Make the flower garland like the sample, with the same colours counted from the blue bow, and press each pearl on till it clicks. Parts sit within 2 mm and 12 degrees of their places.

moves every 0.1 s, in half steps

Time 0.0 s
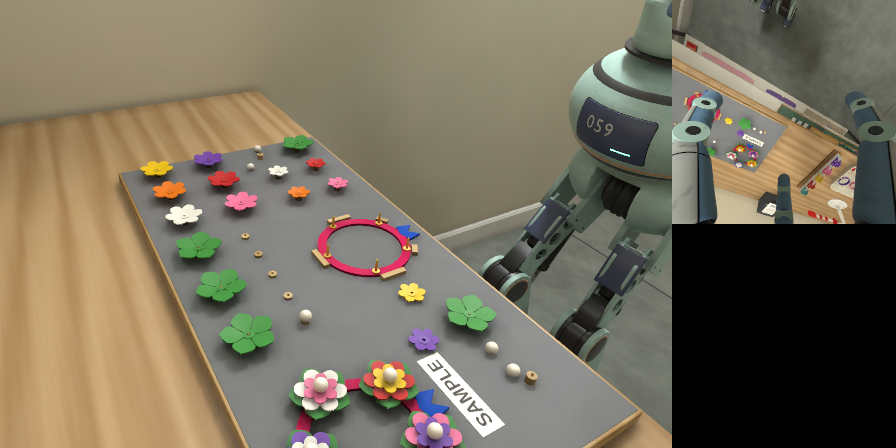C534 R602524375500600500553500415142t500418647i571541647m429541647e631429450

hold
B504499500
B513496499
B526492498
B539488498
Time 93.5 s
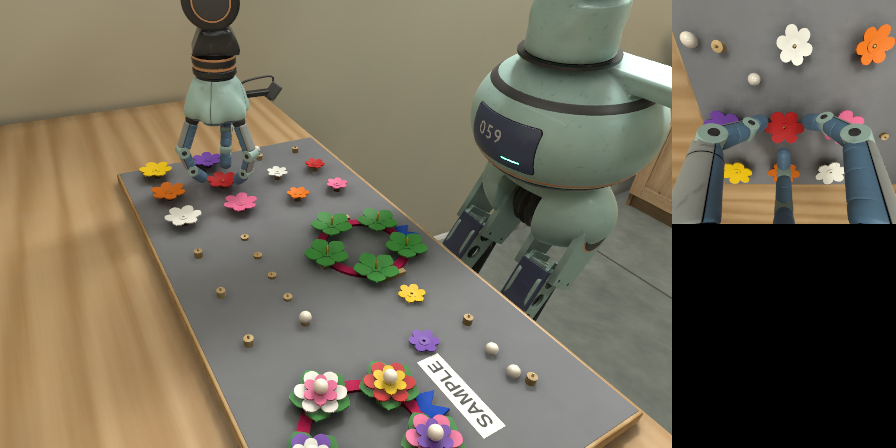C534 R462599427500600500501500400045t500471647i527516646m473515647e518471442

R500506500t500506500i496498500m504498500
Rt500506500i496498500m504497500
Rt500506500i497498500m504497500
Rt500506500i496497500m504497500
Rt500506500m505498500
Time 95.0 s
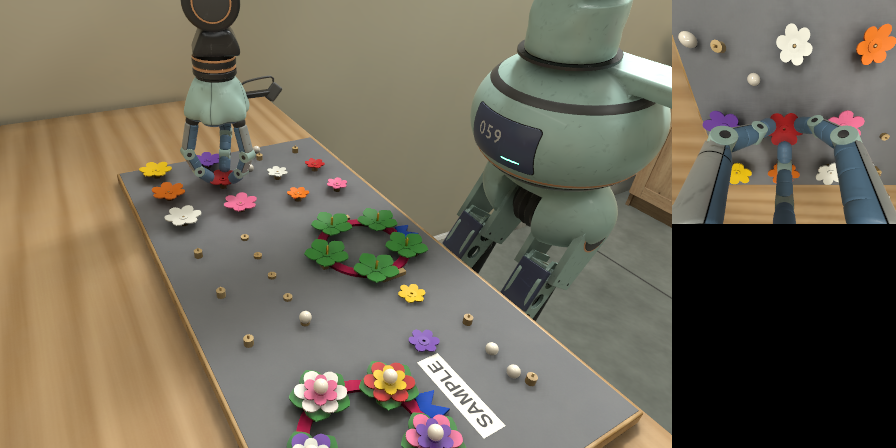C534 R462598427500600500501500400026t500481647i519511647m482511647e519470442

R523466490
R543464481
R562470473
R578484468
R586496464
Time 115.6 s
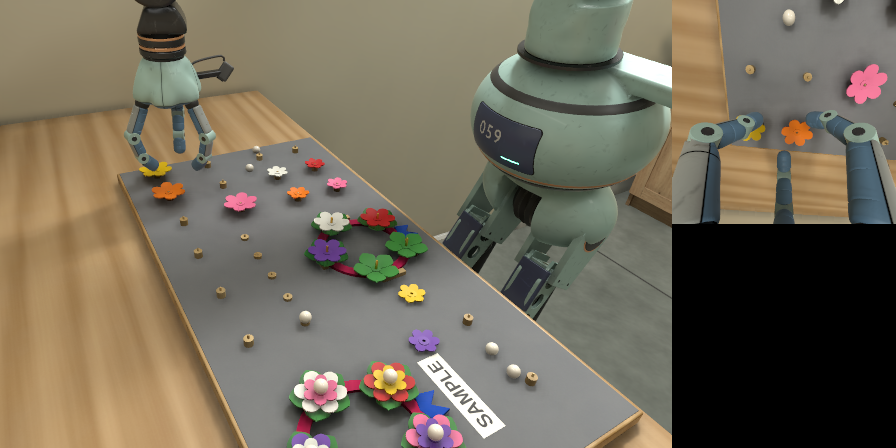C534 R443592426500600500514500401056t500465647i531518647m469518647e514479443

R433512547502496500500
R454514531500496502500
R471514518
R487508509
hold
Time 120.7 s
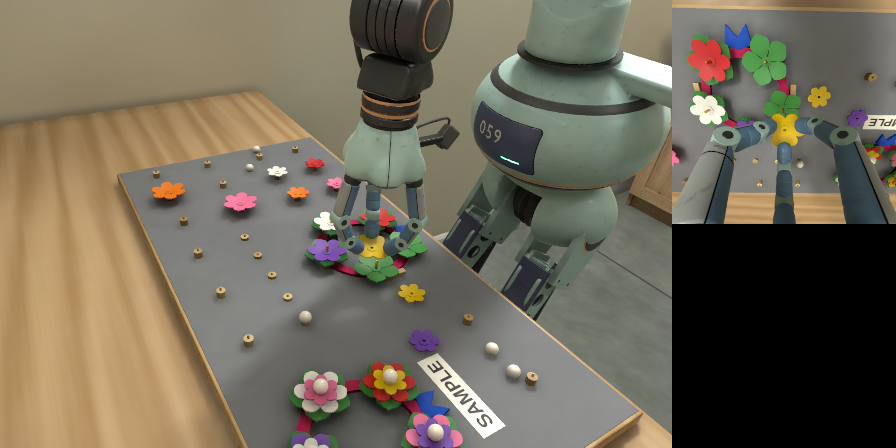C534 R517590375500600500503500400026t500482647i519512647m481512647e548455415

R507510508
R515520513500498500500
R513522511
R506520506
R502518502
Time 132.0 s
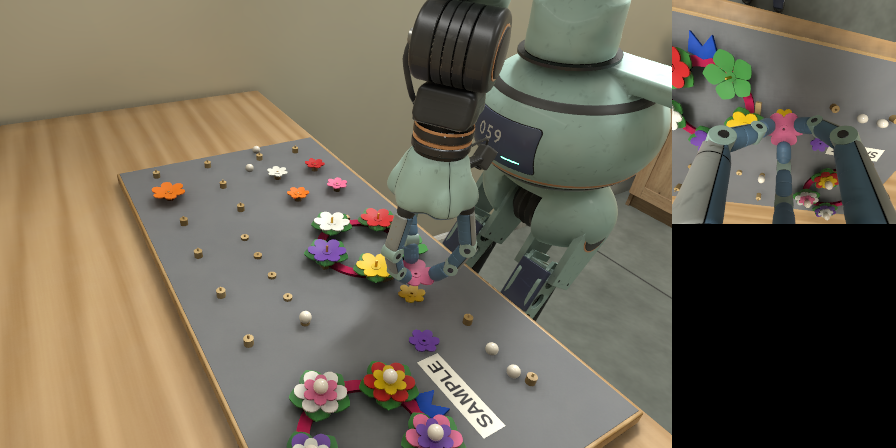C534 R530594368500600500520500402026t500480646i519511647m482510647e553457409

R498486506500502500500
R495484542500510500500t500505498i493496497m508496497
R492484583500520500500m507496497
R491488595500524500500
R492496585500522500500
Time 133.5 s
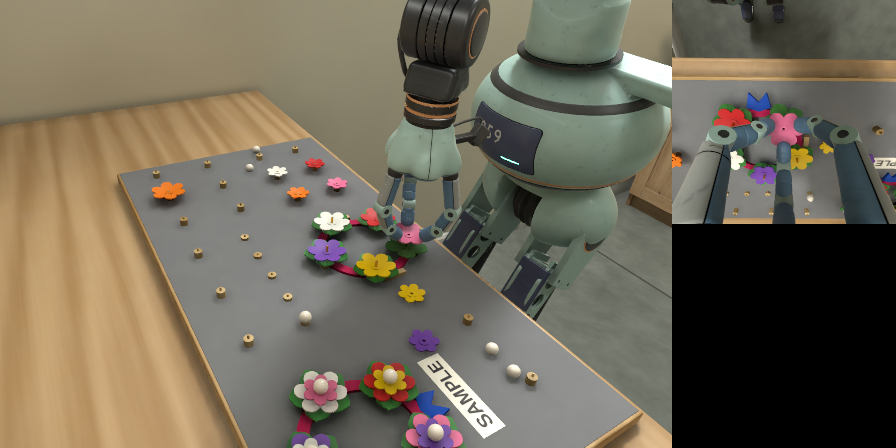C534 R530595390500600500502500400026t500480646i519511647m482510647e550451417

R500518500
R500516500
R498510500
hold
R500500500
hold
Ri494497497
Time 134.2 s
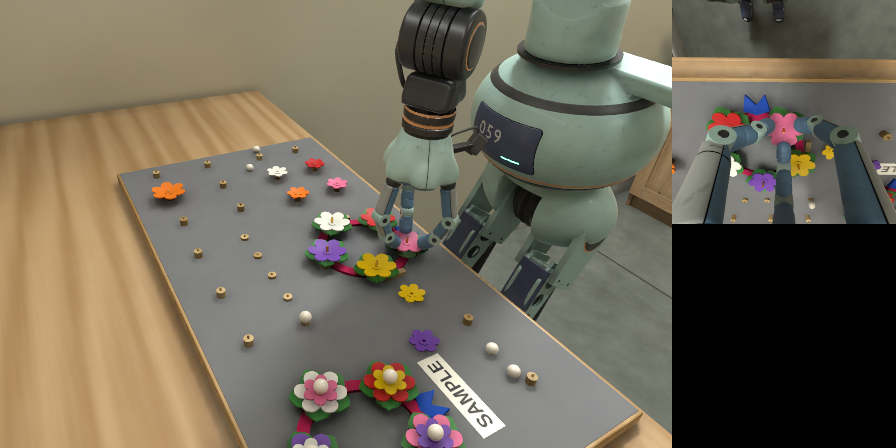C534 R530598390500600500502500400026t500480646i519511647m482510647e549454416

Rt500501499i496498498m503498498
R500502500t500496500i502501499m498502499
Rt500492500i505503500m494504500
R500498500t500492500i506504500m493504500
R500492500m494503501
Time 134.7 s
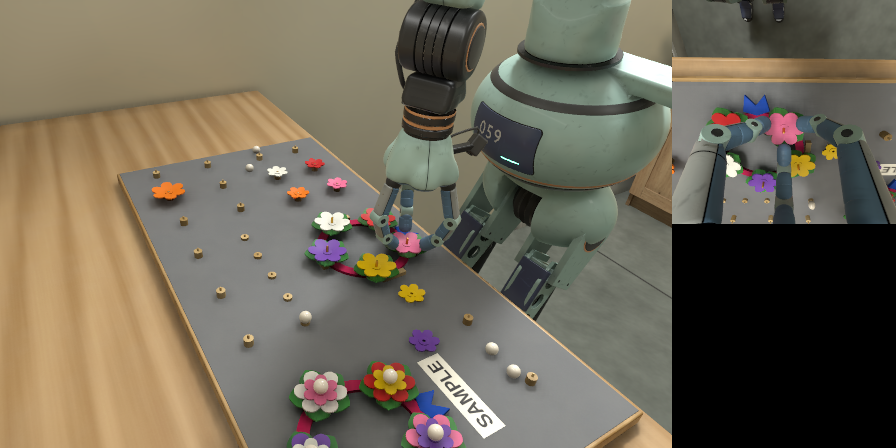C534 R530598390500600500502500400037t500473646i523513646m478513646e549454416

R500484498t500498500i502502500m498501500
R501472488
R500464472
R498476450500498498500
R497492432
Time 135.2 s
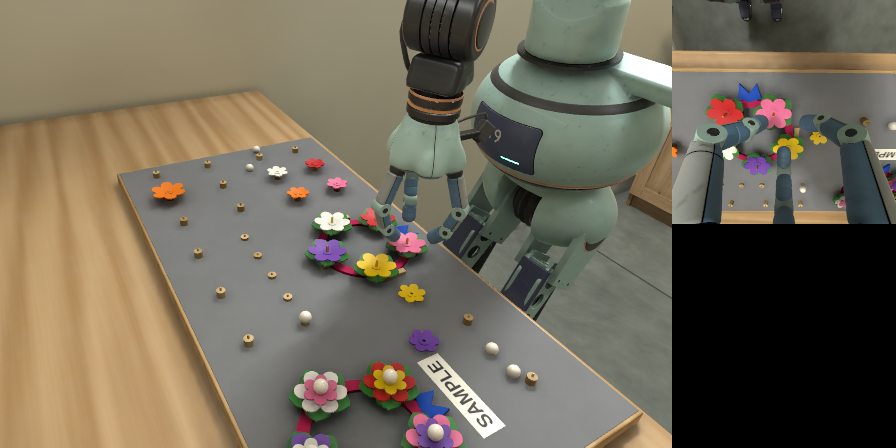C534 R530592384500600500503500400041t500471646i525515646m475514646e552451416

R499502426500498500500
R499508432
R498510450500498500500
R498510468
R499506484
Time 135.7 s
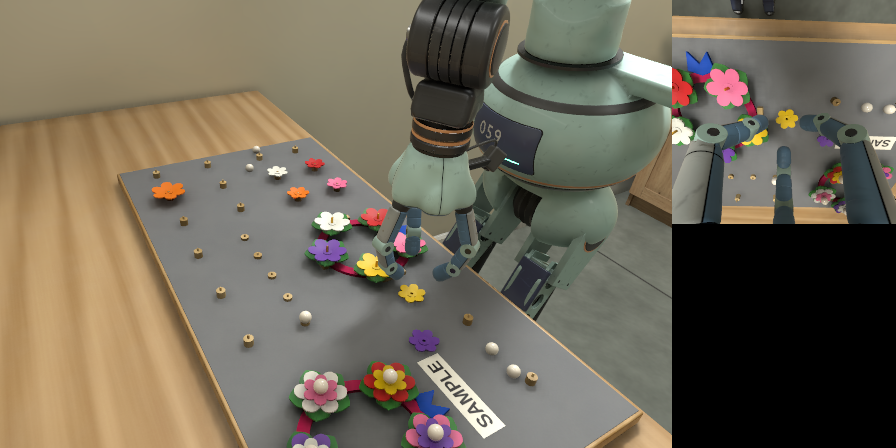C534 R530594369500600500504500400041t500471646i525515646m475514646e553457409

hold
hold
hold
R500506500t500504500i496498500m504498500
R500512500
R500516500500498500500t500504500i496497500
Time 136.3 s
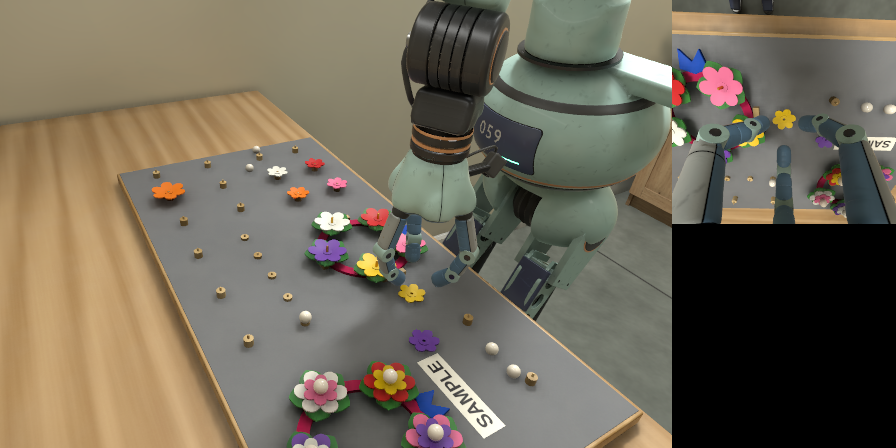C534 R530595368500600500504500400036t500474646i522513646m478513646e553458408

R500518500t500504500i496497500m504498500
R500518500t500503499i496497498m504498498
R500518500t500513495i483490492m517490492
R500520500t500504499i494497498m506497498
R500518500t500511495i486492493m514492493
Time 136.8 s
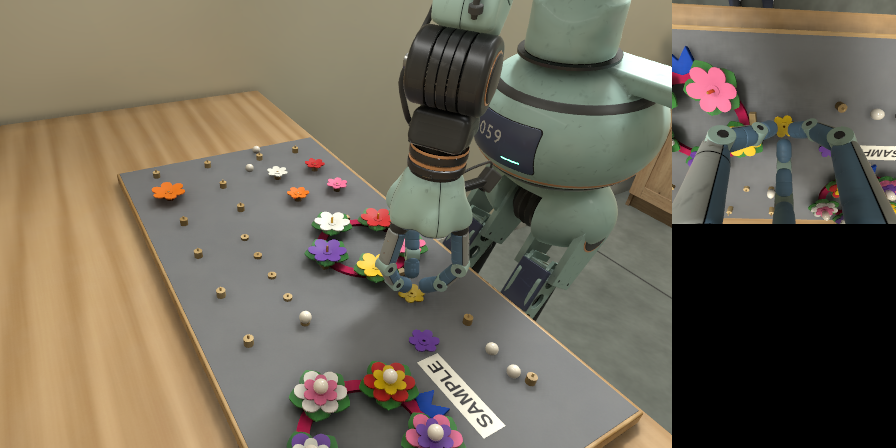C534 R530600368500600500505500400010t500484643i510506642m490506642e551461406

R500512500t500494504i508505505m492505505
R500506500t500494503
hold
Ri506503502m494503502
Ri505503502m495502502
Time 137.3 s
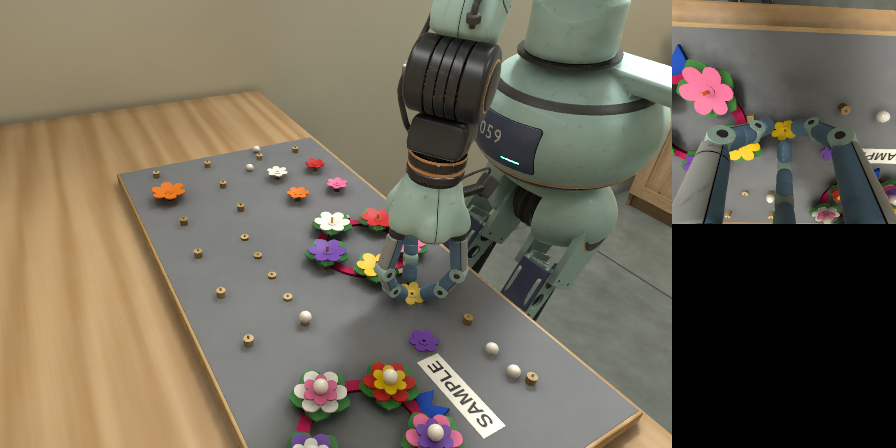C534 R530601368500600500505500400023t500479646i516509646m484510646e551462405

Ri505502501m495502501
Ri502501500m499500500
Ri500500499
Rt500505500i495497500m504497500
Ri496498500m504498500
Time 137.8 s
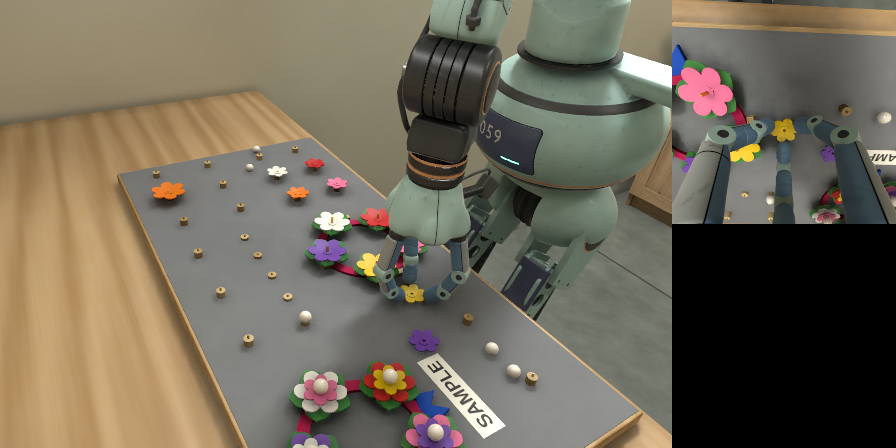C534 R530602368500600500505500400024t500481647i518510647m482510647e551463405

Rt500505500i496498500m504498500
Rt500505500i495497500m505498500
Rt500505500m504498500
Rt500505500i496497500m504497500
Rt500499500i495497500m505497500
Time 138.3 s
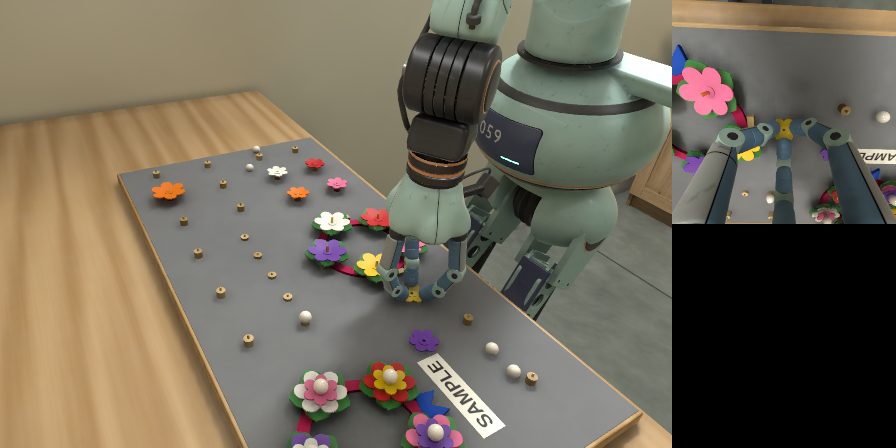C534 R530601368500600500505500400014t500486647i514508647m486508647e551462405

Rt500500499i494497499m506497499
Rt500504498i495498497m504498497
Rt500506498i494497496m506498496
hold
Ri494497497
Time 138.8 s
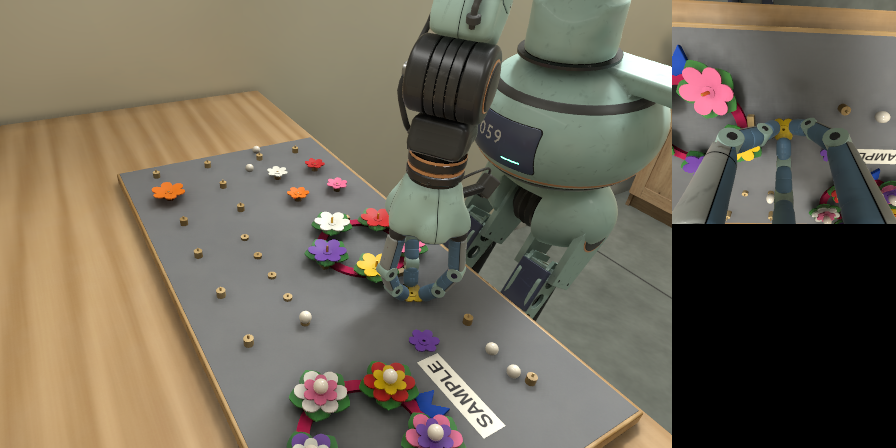C534 R530601368500600500505500400014t500486647i514507647m486508647e551462405

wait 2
R500496500
R500488502
R497476514500494500500
R492464531500488500500
R486456553500484500500
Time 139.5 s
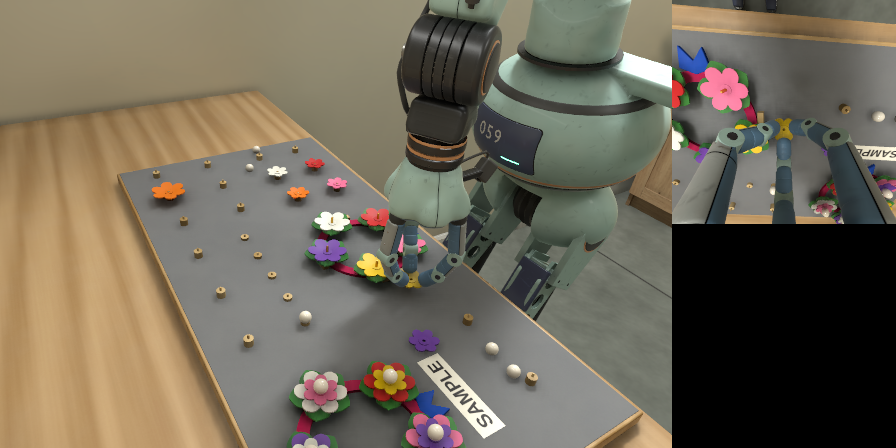C534 R529597371500600500509500400014t500486647i514508647m486508647e551458409

R479458576500480500500
R475474594500478500500
R473492602502480500500
R475502594502480500500
R478502578502480500500
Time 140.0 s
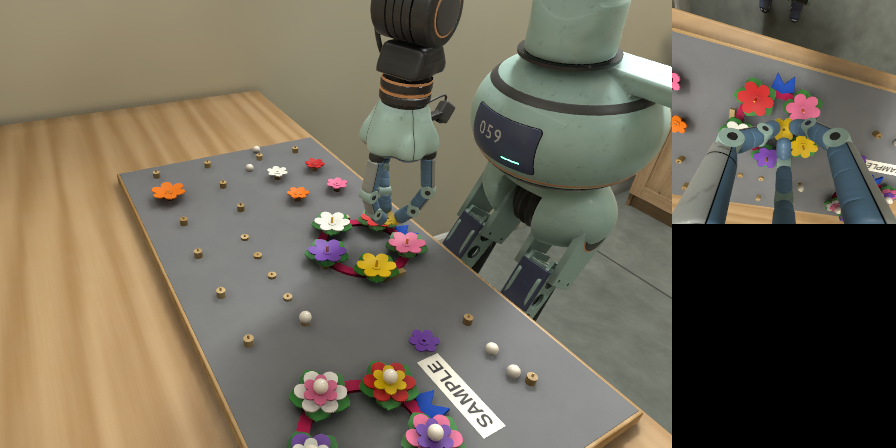C534 R523591395500600499528499404014t500486647i514508647m486508647e548449423

R486502553502482500500
R492502533500486502500
R497502516500492502500
hold
R500500500502500500500
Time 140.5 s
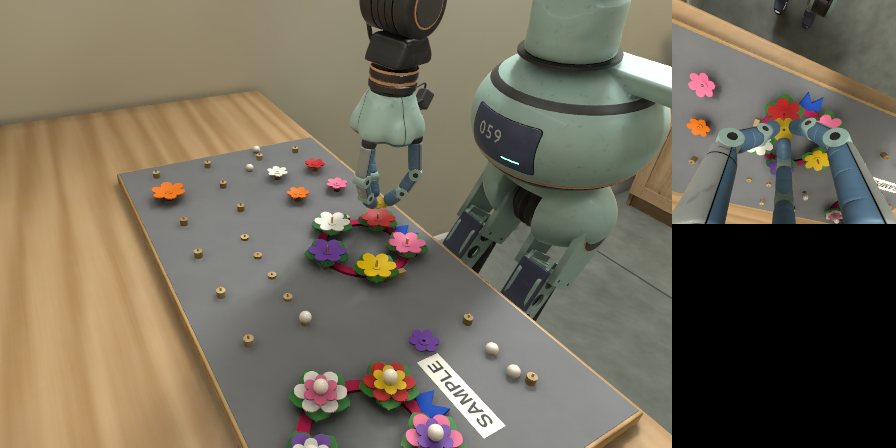C534 R520591403500600500538500408014t500486647i514508647m486508647e546448427

hold
hold
R502508504500486500500
R506516506500474500500
R506518506500478500500
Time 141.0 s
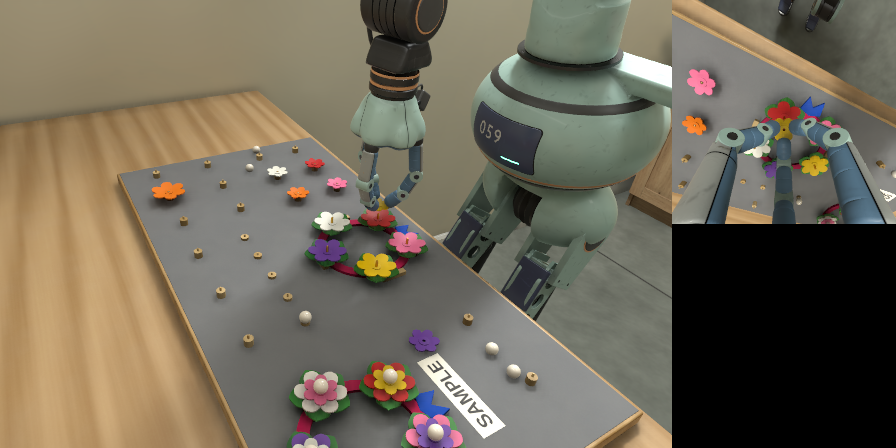C534 R521593404500600500547500412014t500486647i514508647m486508647e545449426

R504516504500488500500
R502516502
R500514500
R500512500
R500508500
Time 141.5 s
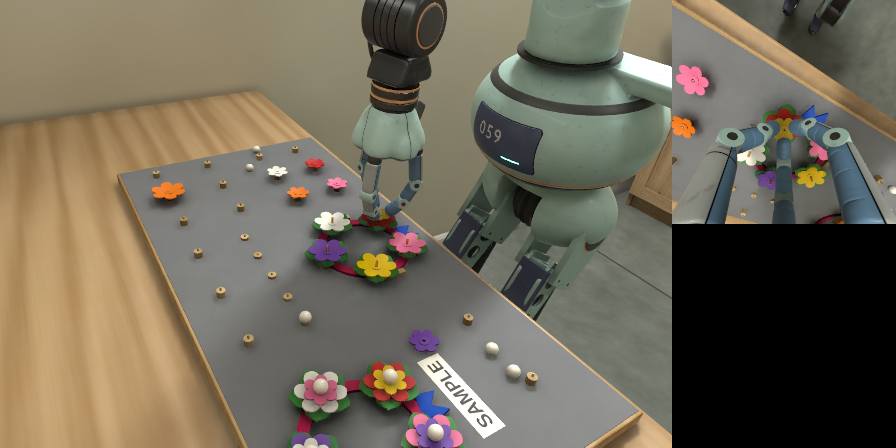C534 R522597404500600500551500414014t500486647i514508647m486508647e543452424

R500504500
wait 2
Ri494497497m506497497
R500502500t500500499i499500498m501499498
Rt500490499i507504499m493504499
R500498500t500484500i512507500m488507500
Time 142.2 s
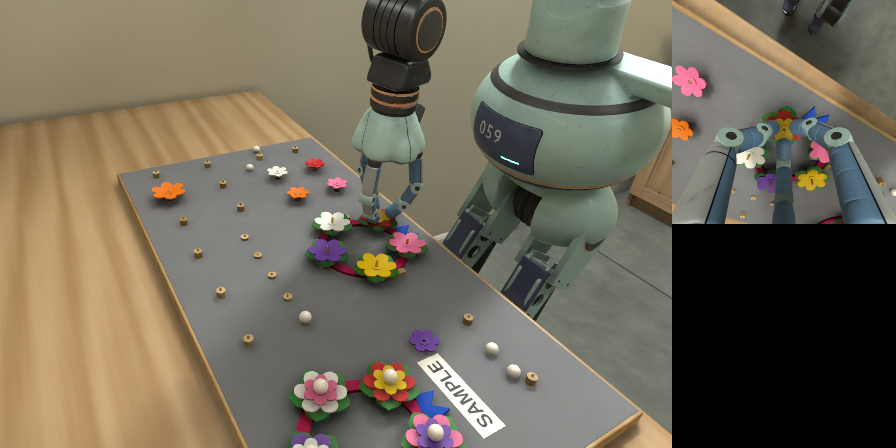C534 R522598404500600500551500414017t500485646i514508646m486508646e543452424

R500490500t500484500i513508500m487508500
R498484502i509505500
R491474515500504500500
R482468531500506500500t500499500m499501500
R468480558500508500500
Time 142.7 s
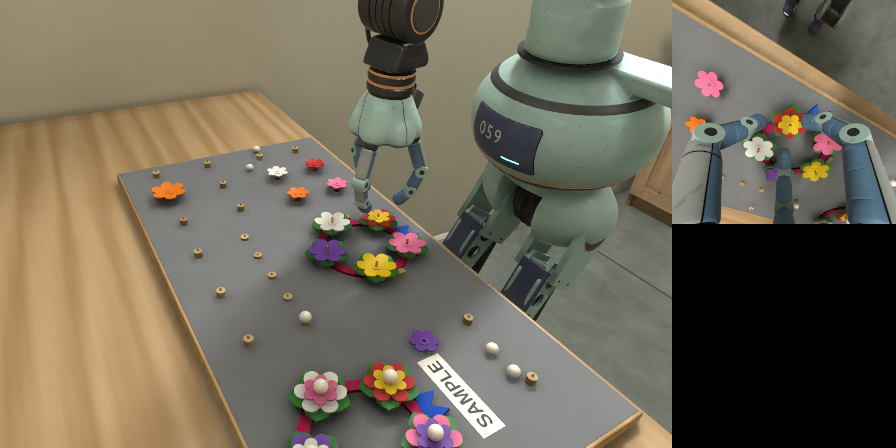C534 R520592408500600500549500413047t500469646i527515646m473516646e544448428

R454496580500508500500
R450508584500510500500
R453512578500510500500
R466514559502508500500
R479514538502506500500
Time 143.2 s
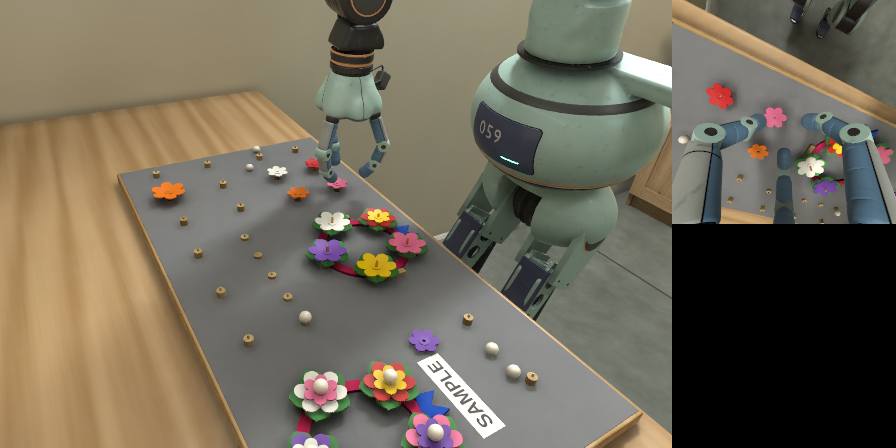C534 R508594427500600500542499409047t500469646i527515646m473516646e537449439

R491508517
hold
R500500500
hold
R500502500500502500500t500505500i496498500m504498500
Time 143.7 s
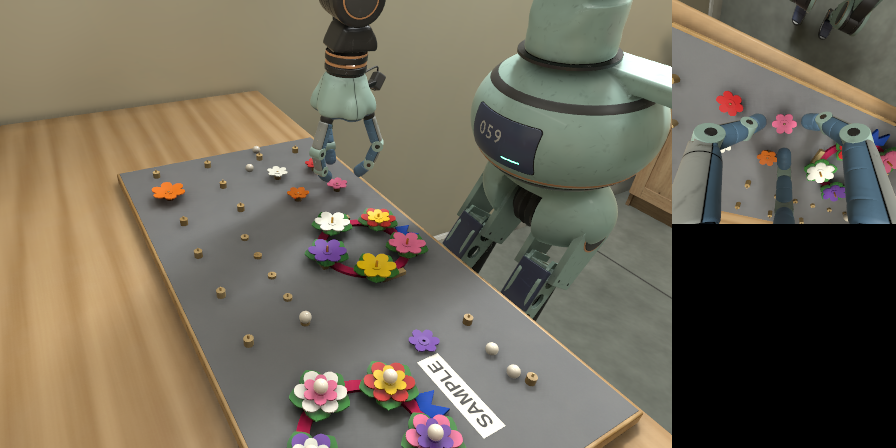C534 R507595429500600500541500409047t500469646i527515646m473516646e535450440

R500510498
R500518496500500500500t500505500i496498500
R500520496t500505500i496498500m504498500
R500516498t500505500i496498500m503498500
R500510500t500505500i496498500m503498500
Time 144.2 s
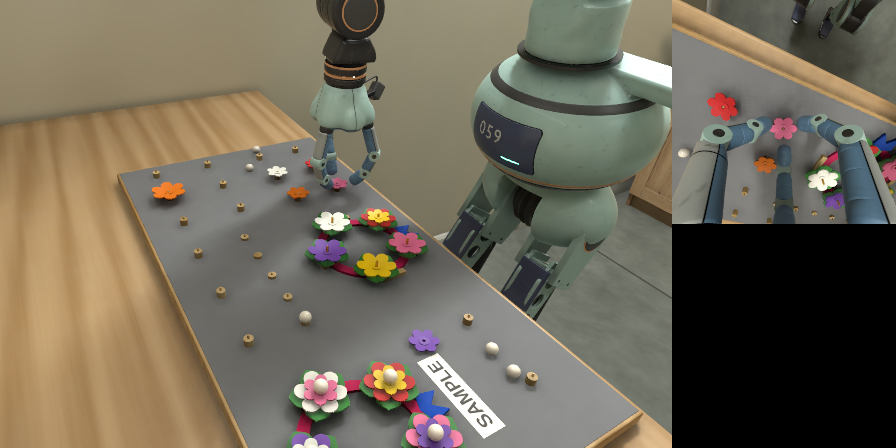C534 R507599429500600500540500408033t500477646i522513646m478513646e533453439

R500506500t500505500i496498500m503498500
Rt500505500i496498500m503498500
Rt500505500i496498500m504498500
Rt500505500i496498500m504498500
Rt500505500i496497500m504498500
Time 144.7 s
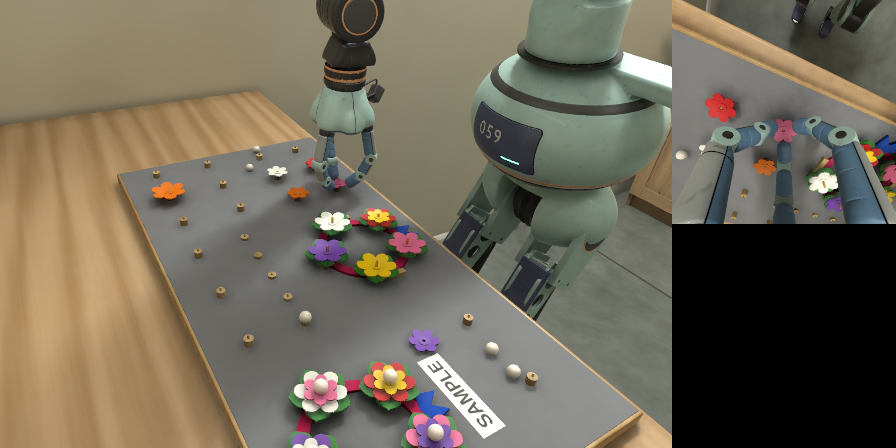C534 R507599429500600500540500408021t500484647i517510647m483510646e532454439

Rt500505500i501500500m499500500
Rt500505500i501500500m499500500
Rt500502498i495497497m504498498
R500502500t500502498m505497498
R500500500i494497498
